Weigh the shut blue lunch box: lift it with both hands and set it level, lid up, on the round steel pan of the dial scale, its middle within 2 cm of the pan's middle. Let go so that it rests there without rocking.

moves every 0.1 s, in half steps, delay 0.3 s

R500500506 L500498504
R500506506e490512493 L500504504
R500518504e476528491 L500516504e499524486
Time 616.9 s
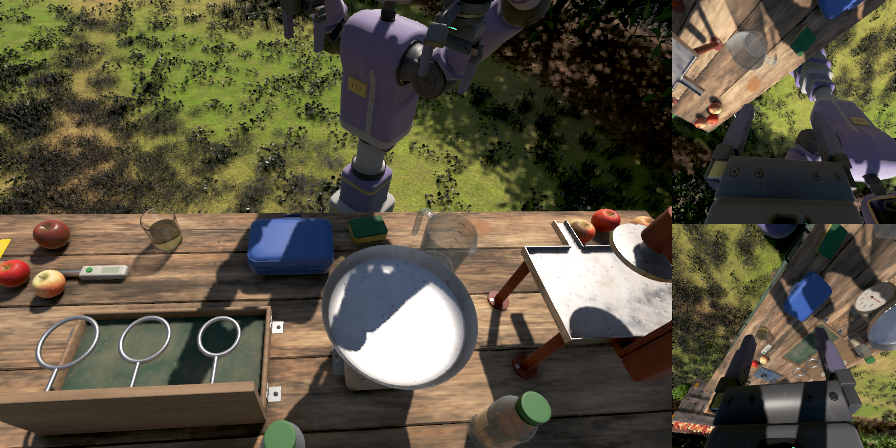C549 R490578427500600500574500433068e495554478 L551578396500600500426500567068e590554430

R500532504e469546488 L500532504e501542480
R500546504e466556492 L500544502e501552482
R500556506e464560494 L500554502e503554484
R500552506e472558492 L500550504e501552486
R500540506e487552489 L500540506e497548490
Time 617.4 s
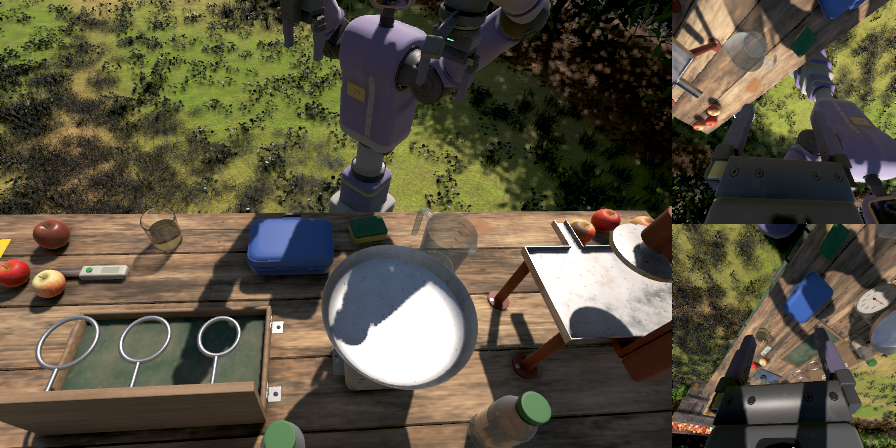C549 R490583427500600500574500433068e491559478 L551583396500600500426500567068e591558428

R502538506e495548490 L500536506e494544492
R502540506e494546492 L502538504e496544492
R502542506e494544494 L502540504e497546490
R500538506e498544492 L500536504e494544492
R500524506e507542488 L500524506e490538495
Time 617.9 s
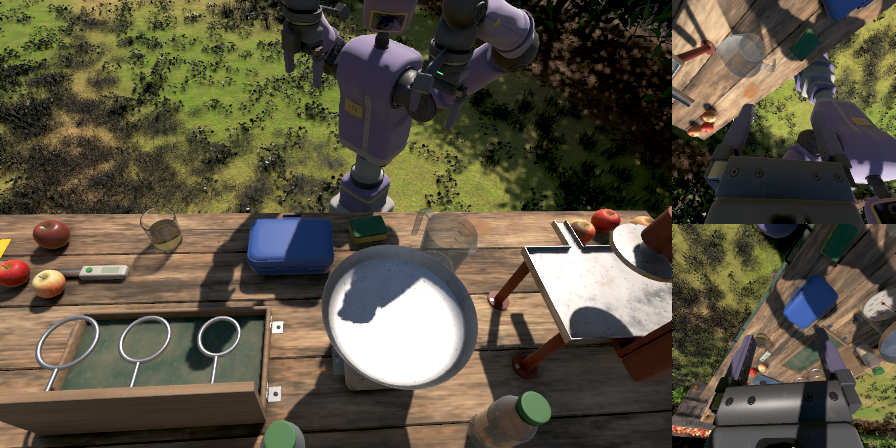C549 R490596427500600500574500433068e485573477 L551596396500600500426500567068e592572426

R502510506 L502510506e492520496
hold
R502500504
L500500504
hold
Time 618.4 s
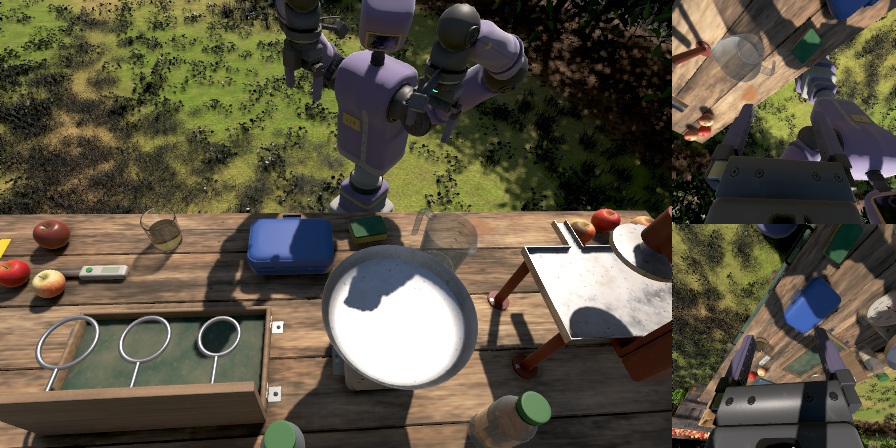C549 R490603427500600500574500433068e484583476 L551603396500600500426500567068e591583425

R498504504498502498460 L500502504500500500488
R492512500497512490460 L506518506500498506500
R484522493495522480460 L511536511499494512500
R479532487495528476465 L515554513499492518500
R473540484495528476500 L517564515499490522500
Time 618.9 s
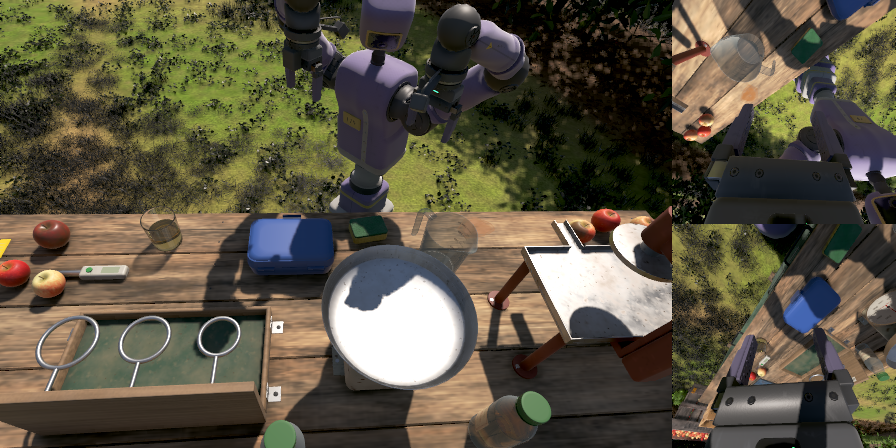C549 R490603427502600499573498431058e484583476 L551603397499600500426499567068e592583425

R469544484493528476500 L519570517501488524500
R469544486493528478500 L517572517501486524500e555600483
R473538488495524482500 L507562514501488520500e537592484
R476532493497520484500 L501550514501490516500e521576487
R480528493497516486500 L497544512501492514500e523544511
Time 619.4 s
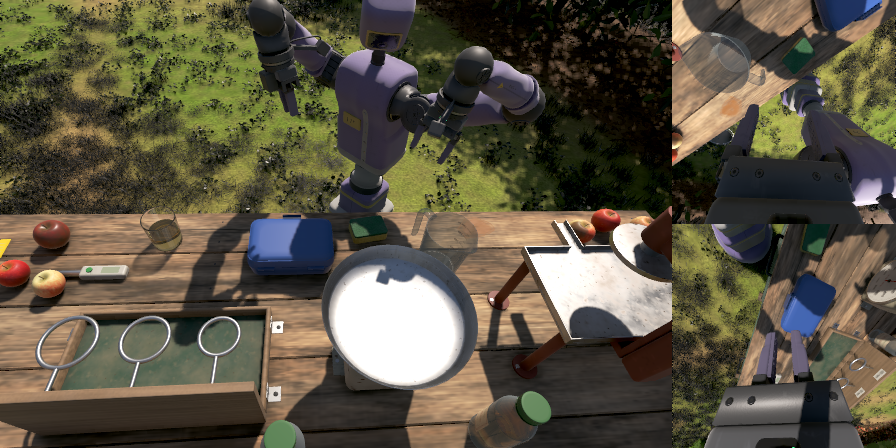C549 R483613422523597492550481416016e473588478 L556620400480598499421485560056e607599422

R478534491495520484500 L487550513501490516500e528514536
R472542490493524480500 L473560515501486520500
R469548488493528478500 L455556513499484516500
R469550486495528476500 L439546511498484508500
R469550484495528476500 L429538508496484500500e454534421
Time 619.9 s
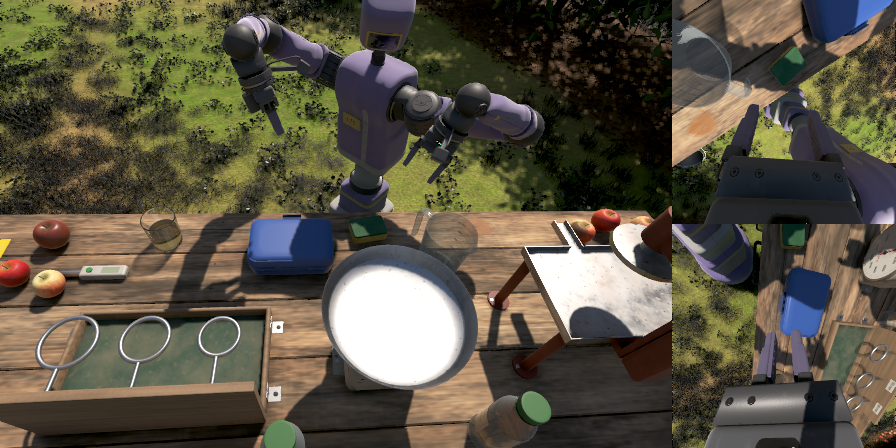C549 R476623418536592483529471409016e465595480 L554636402464593496419471552056e616615424

R469548486493528476500 L427532508494484496500
R471550488493528476500 L425528510492484496500
R471550488493528478500 L427526514490482493500
R471548488493528478500e484536507 L427526518490482491500e364556432
R473550488495528476500 L427528522489482489500e374520457
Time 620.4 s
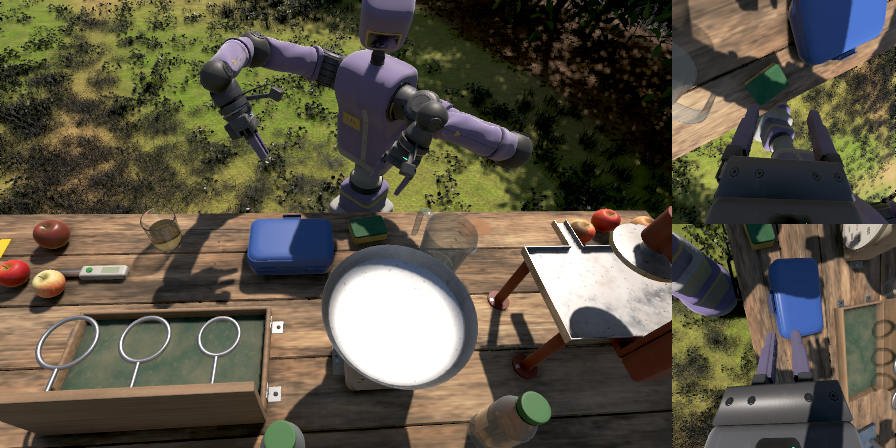C549 R468637413550580467496464407016e456606483 L536647404462592487413470540056e609623413

R475552489495528476500 L431530524489482489500e387502474
R475552489493530476500 L432532526488484491500e397494486
R475550487493530478500 L434534526488484491500e400490496
R477550487495528478500 L436534526489484489500e402488504
R479554487495528476500 L437536524488484491500e405482515
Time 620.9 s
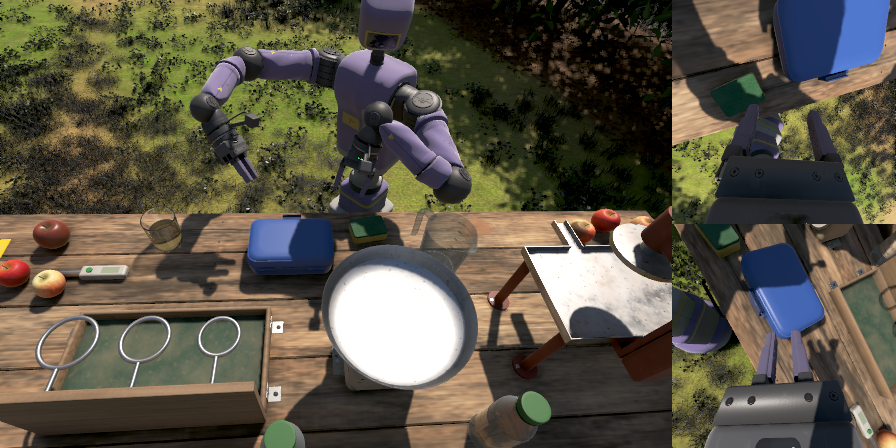C549 R460652408555566449463465414016e451617486 L516656408474593472405482527056e574635396

R479554485493528476500 L437536524486484491500e411478521
R481552483493528478500 L437538522486486491500e416478527
R485554483495528478500 L439542521488486491500e420480536
R489556483495530476500 L443548513488484491500e426486540
R489554481495530476500 L450556503486484491500e434492542
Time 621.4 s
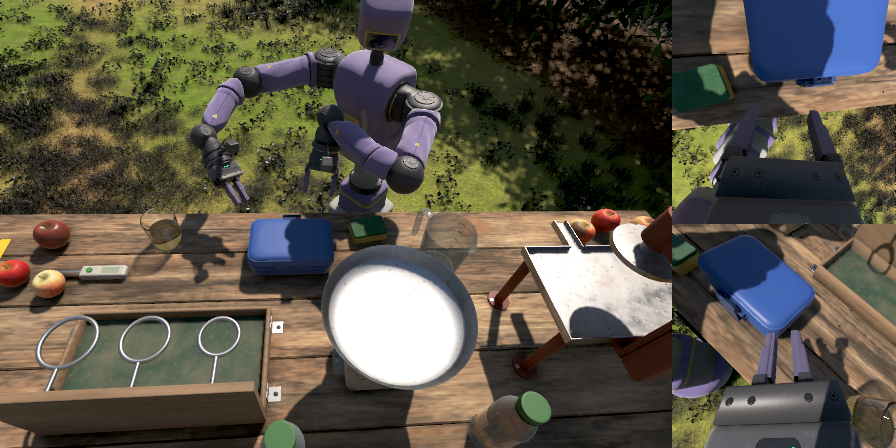C549 R452666404553550431434473430016e450630487 L498665414488589457401494514056e547630398

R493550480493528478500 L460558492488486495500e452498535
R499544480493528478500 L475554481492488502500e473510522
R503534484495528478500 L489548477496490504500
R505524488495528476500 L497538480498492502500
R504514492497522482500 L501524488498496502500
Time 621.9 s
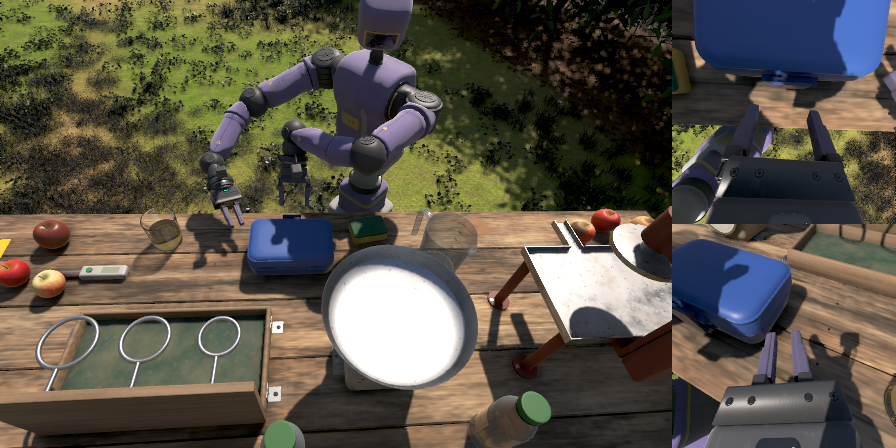C549 R448682398542535416414488451016e453644485 L483679415501583445400502500056e528627408

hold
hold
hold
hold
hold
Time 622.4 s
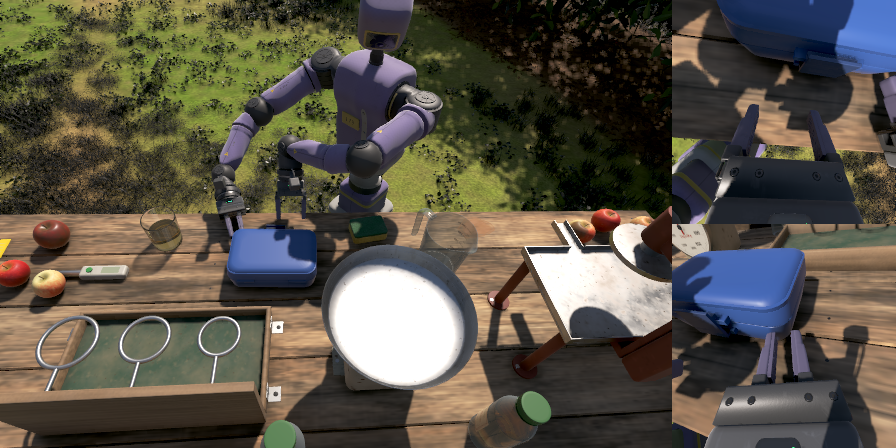C549 R448687395531528409405500468016e456651486 L482686411503582442400500495056e526631410

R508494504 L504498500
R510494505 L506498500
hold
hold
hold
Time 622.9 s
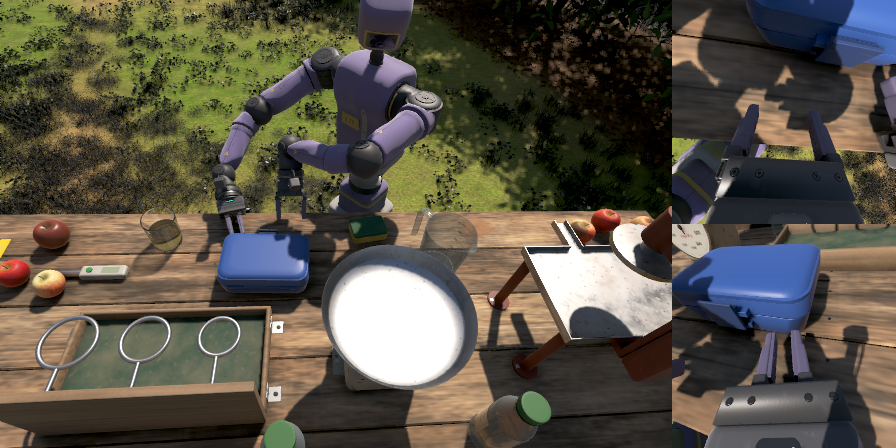C549 R449687395531528409405500468016e455651486 L482686411503582442400500495056e526631410

R487496509498502500500 L490498493
R471496514498504500500 L475498487
R463496516500504500500 L461496478500502500500
R465496516 L456496469500504500500
R467496516500504502500 L460496462500504500500
R469494514 L468496458500504502500
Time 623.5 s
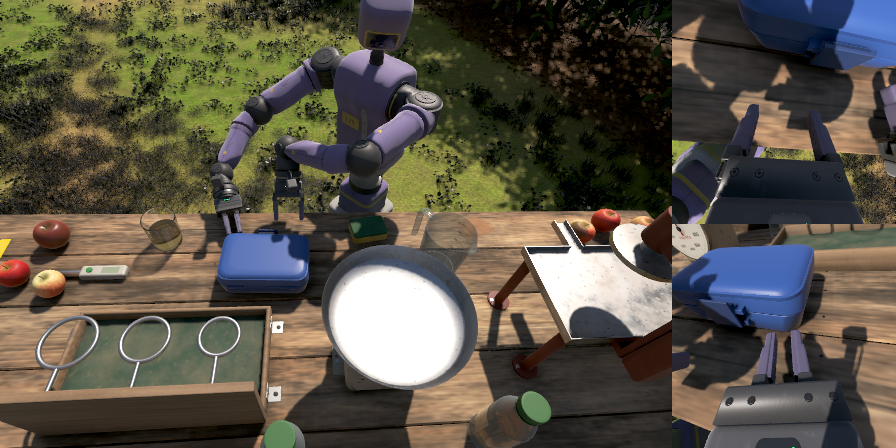C549 R445686396530527408405500469016e455651487 L479686409503582443400500495056e525631411

R483494509500502500500 L482496463500504502500
L494498472
L501498486
hold
hold
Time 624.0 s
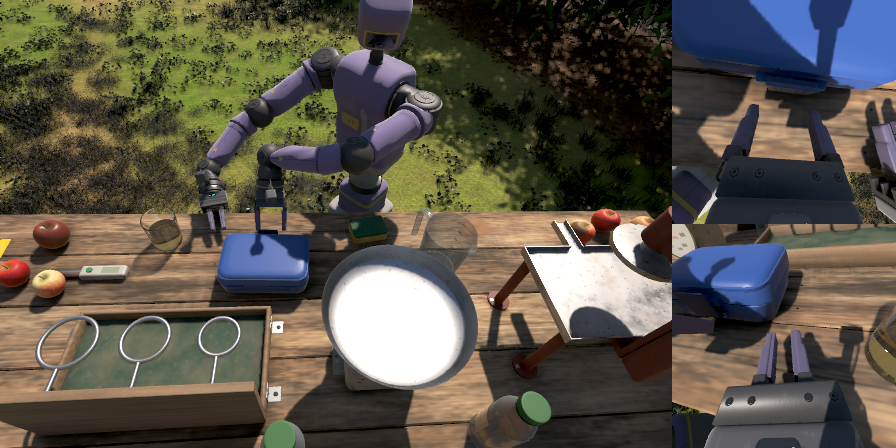C549 R435686399528527408404500471016e457651483 L469686399501582443400501498056e522632414

L504498500
R508496504
hold
L504502492
R510496503500502502500 L505506478500502502500
L506508472
R510496505 L507504478
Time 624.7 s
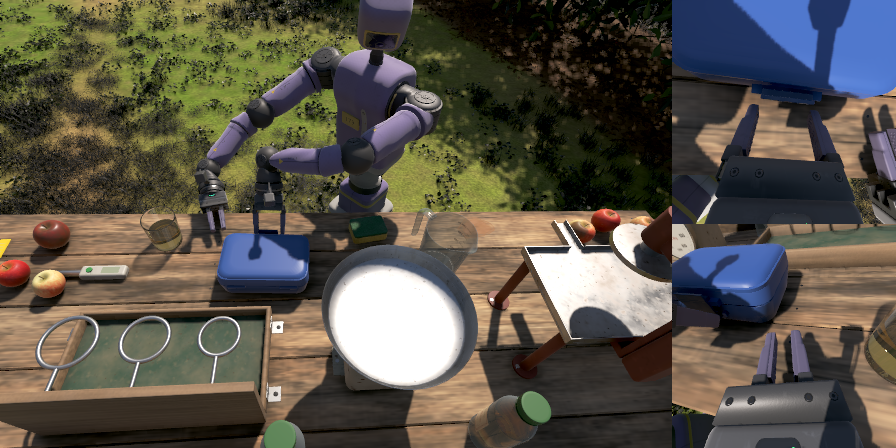C549 R435686399527527408404500472016e457651483 L469686397501582443400500499056e522632414

L505500488
L504498494
hold
hold
L504498502500500500460
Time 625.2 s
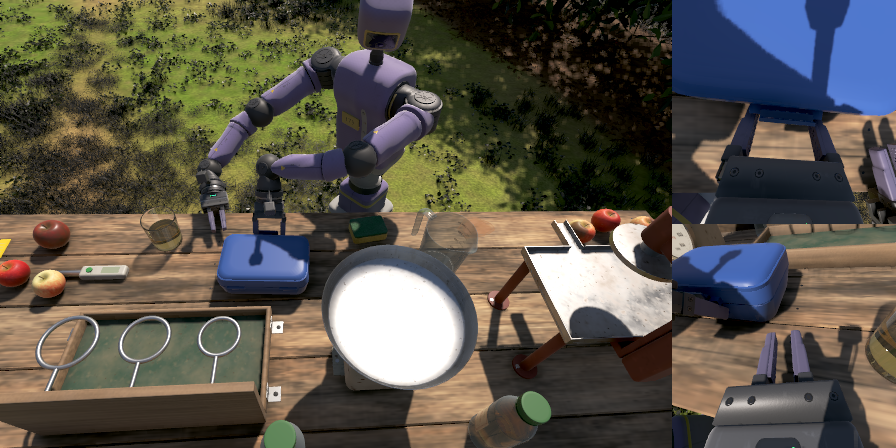C549 R436686399526527408404499472016e456651484 L469687392500582443400499500056e523633412

L504498502500500500460
L506498502500500500460
L506498500500500500460
L504498500500500500490
L504498500500500500490
R512496501 L510498507500500500490
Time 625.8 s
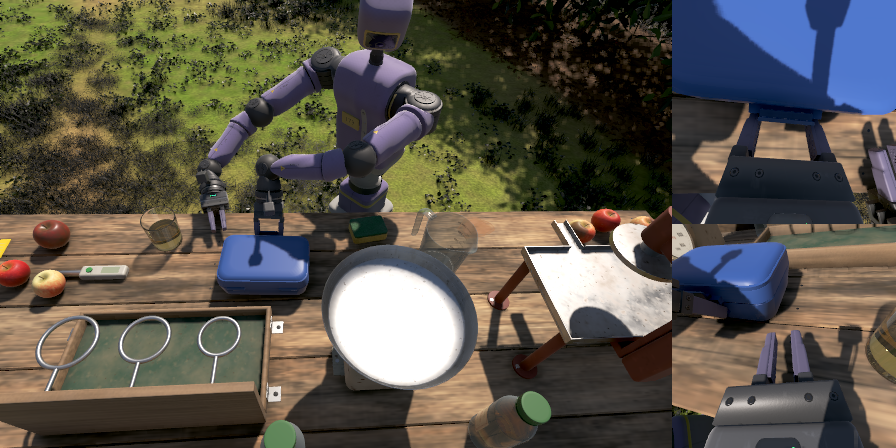C549 R436686399526527408404499472016e456651484 L469687392500582443400500500048e523633412

R522498495 L519498513e504492494
R535500490 L529498522
R543500484 L538498532
R547502481 L542498536
R547502481 L542498534
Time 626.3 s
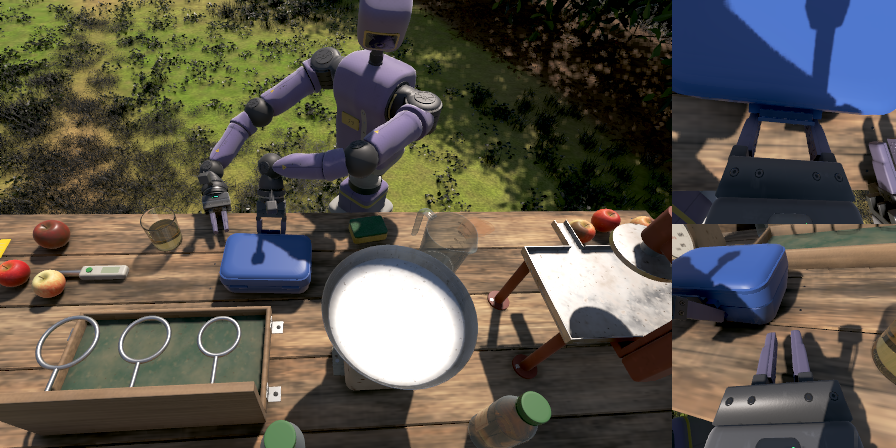C549 R438687398526527408404499472016e456651485 L471687393500582442400500500047e524632411

R541502484 L536498530
R533500488 L527498524
R526500493 L517498515500500500500
R526498499
R522498501 L504498502
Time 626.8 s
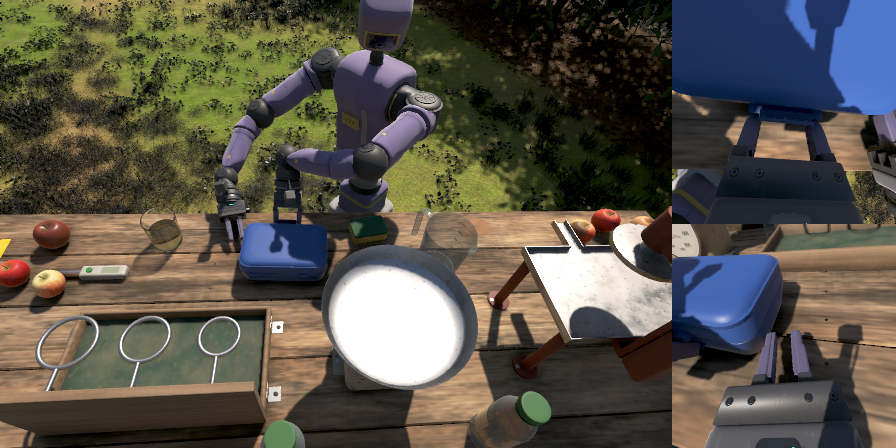C549 R449688392526527408404499472016e457653485 L480687402500582443400500500048e529631407

hold
hold
hold
hold
Re510510495
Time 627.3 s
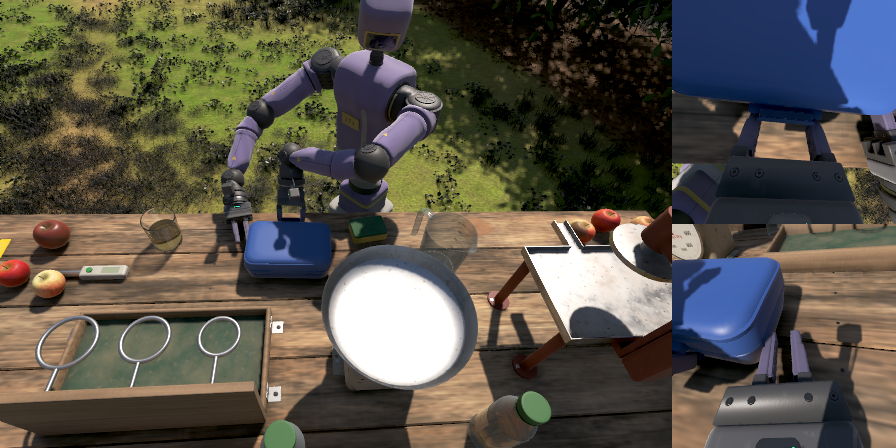C549 R452688391526527407404499473015e457654485 L482687403500582443400500499047e530631407

Re514520495
Re514522497
R510496505e516524497
Re518524497
Re521524491
Re525526489
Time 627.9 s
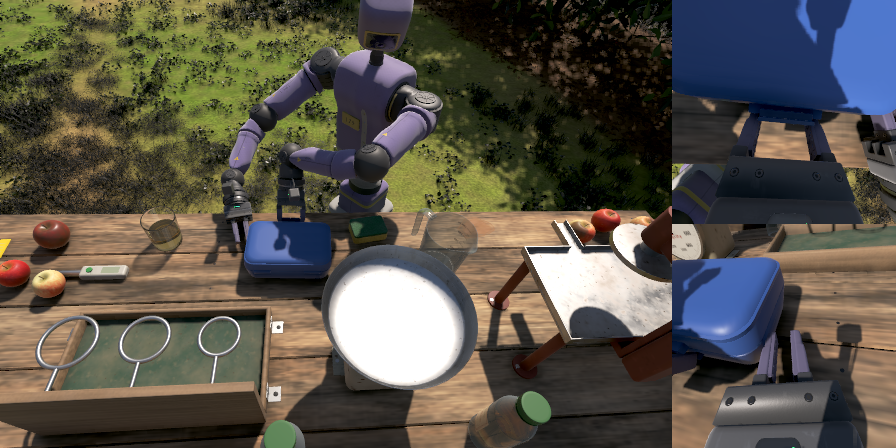C549 R452688391526527407404499473015e458657486 L482687403500582443400500499047e530631407

R508492504 L500494502
R508480506 L500486502500504500500
R508466508500500500500e492494508 L500472500
R508454508500502500500 L502460500500504498500
R510444507500502498500 L504450500500506498500
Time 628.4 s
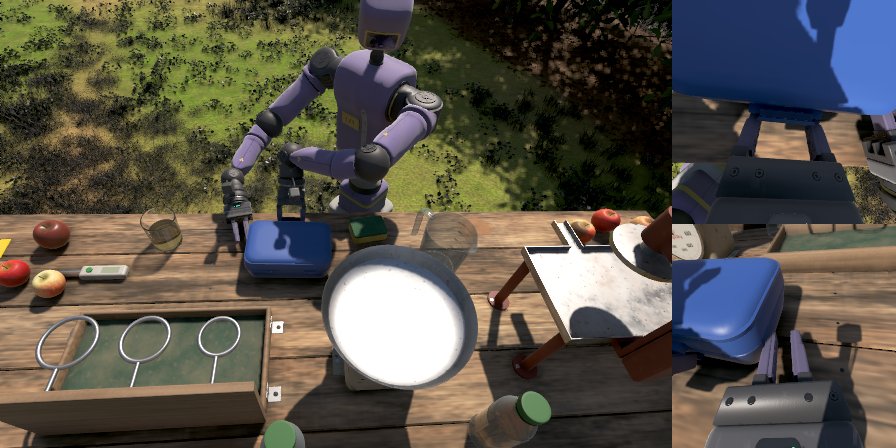C549 R452687392526528407404499473015e462662487 L482686403500582443400499499047e530631407

R510432509500502498500 L504438498
R510424509500504500500 L504430500498506498500e506456498
R511420511500504500500 L504426500498508498500
R511416511498504500500 L504422500
R512416509498502500500 L504422498500506498500
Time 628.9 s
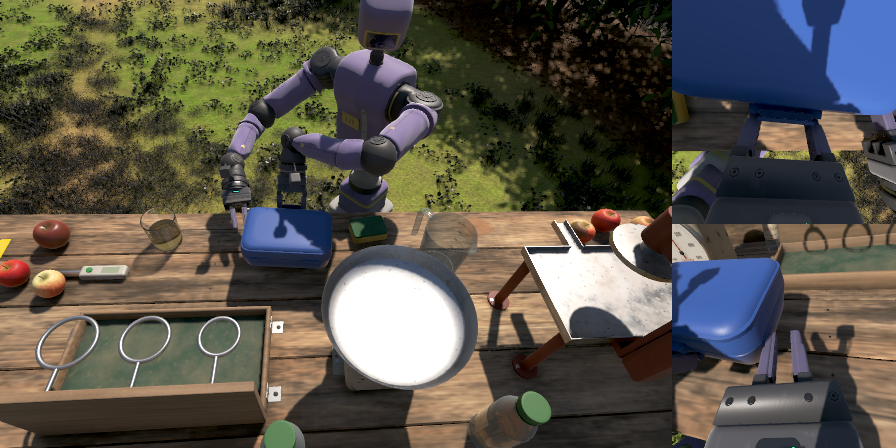C549 R452674393522528407403499477015e456657492 L483673403497582443400499503047e532624405

R512416507500502500500 L504422496500508498500e512454507
R514416507500504498500 L506422496498508498500e513446511
R516416505500504498500 L508422494498506498500e515452511
R520416501500504500500 L513424491498506500500e519452511
R524420493498504500500 L517426483500506498500e528454510
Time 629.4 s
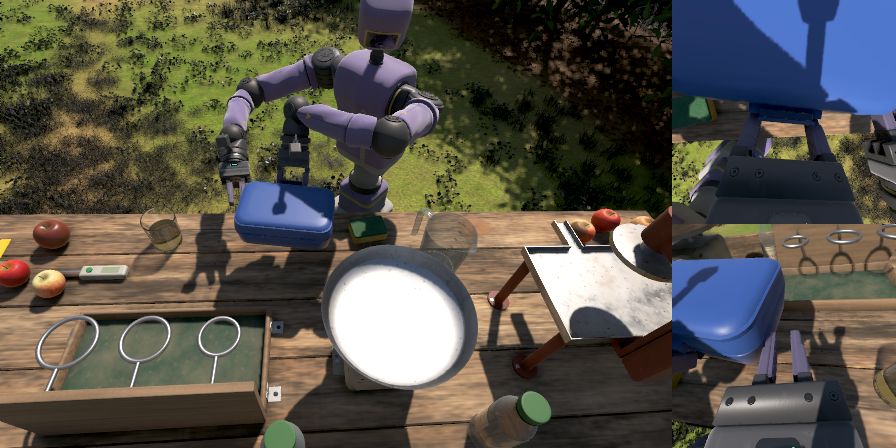C549 R453653394517528406402499482015e449643495 L484652403494582443400499509047e536612405

R529422488498504500500 L521428477500506498500
R535428480500504500500 L528434472498506498500
R542434472500504500500 L534440462498506498500
R548444465498504500500 L539450454498506498500
R552456459498504500500 L545460448498506498500
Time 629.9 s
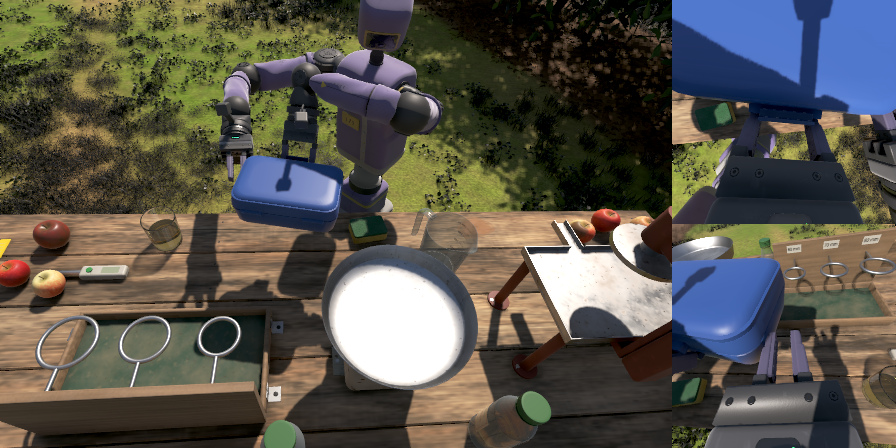C549 R457633392512528405401499487015e448631493 L488632399491582444401499514047e544599407

R557468455498504498500 L549474445498506498500
R559478451498504498500 L549484441498506500500
R559488449498504500500 L549492441498506498500
R559496451500504500500 L549500441498506498500e547516489
R557498453500504500500 L549504441498506498500
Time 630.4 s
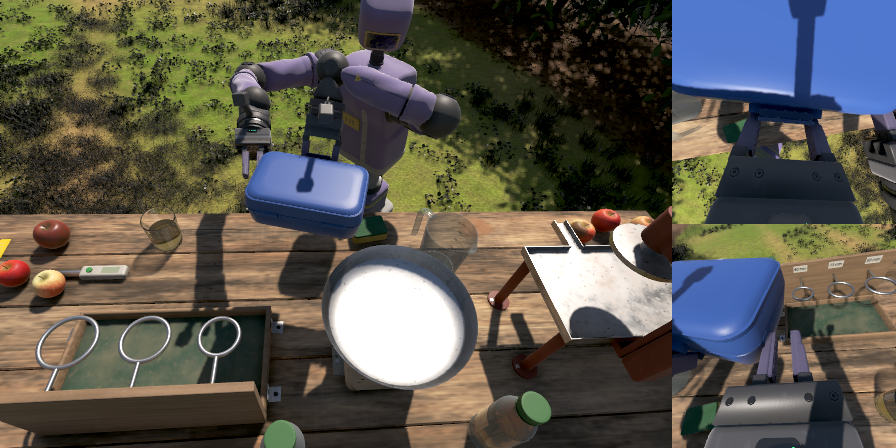C549 R468622380507528404400500493015e453624481 L500621386487582444402499520048e558597404

R557500453498504500500 L549504441498506498500
R557500453498504500500 L549504443498506498500
R557500453e567490448 L547504443498504498500
R553500457498502500500e569486454 L545504448496504498500
R546498467498504498500e568490462 L537502456496504498500e512510499
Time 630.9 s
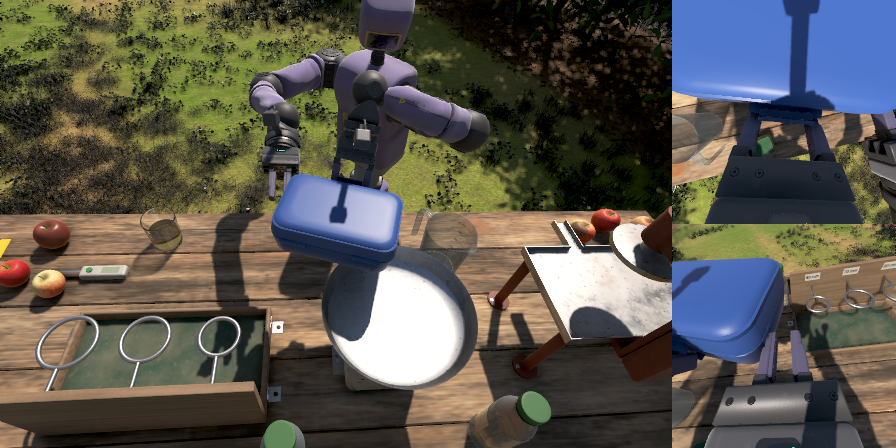C549 R482622365501528404400499499015e465622465 L515622369484582446403498526047e573603401

R535498476 L528502466498504498500
R529498484498500500500 L521500475
R520496493 L511500487498502498500
L502500496
L498500502
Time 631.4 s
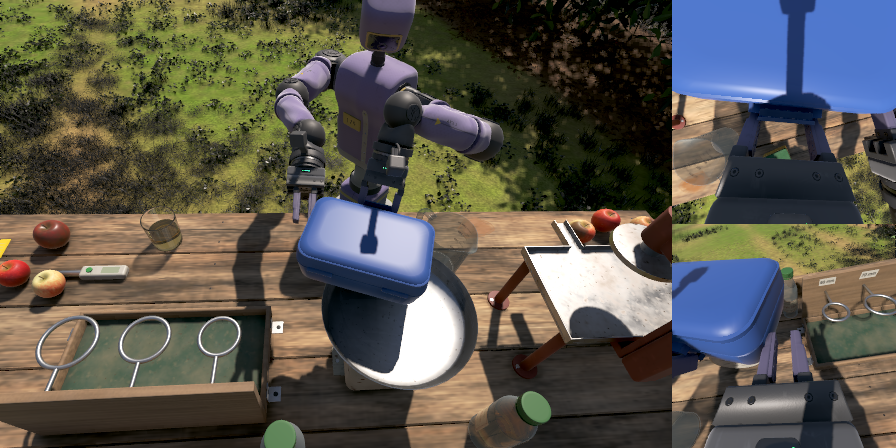C549 R493623353497528404400499503015e482620455 L526623356482582446404498529048e581607401

hold
hold
R510512505 L502514498
R514526499498498498500 L504526492496502496500
R514524497 L507526490
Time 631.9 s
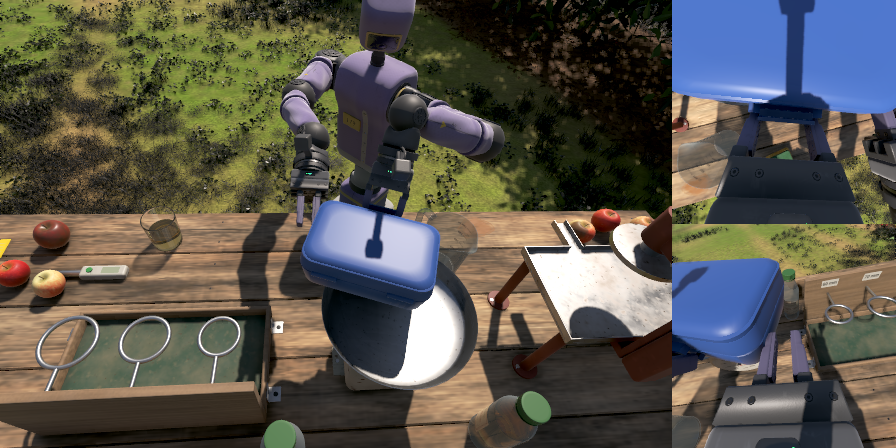C549 R495623352497528404400499503015e486620453 L527623355482582446404498529048e582608401

R514514499 L504518492
R514506505e522498493 L502508496
R510500509e516490497 L502502496e492496498
R503498514e498490502 L509502490500500500500e496504498
R495496522 L515502481502500502500
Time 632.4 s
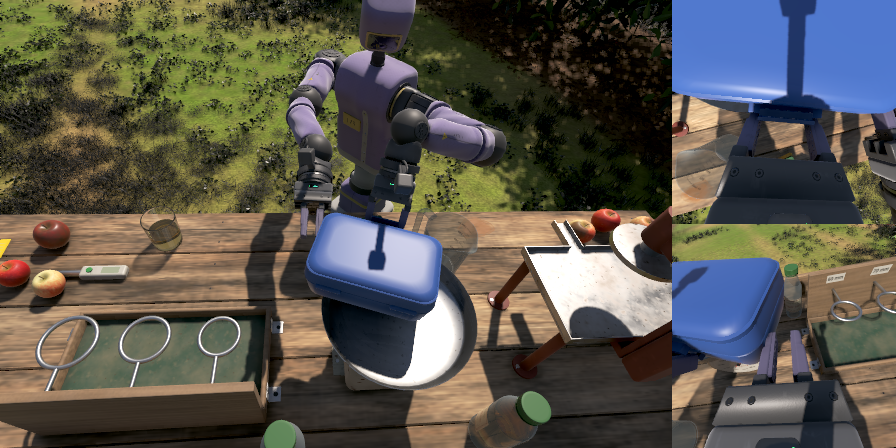C549 R496629349497527404400500503015e491622451 L529628352483582445404499529048e584610400

R486498533 L522500473
R483500545 L526500469498498500500
R483500559 L526500467
R482500569 L526498467
R486500567 L521498475
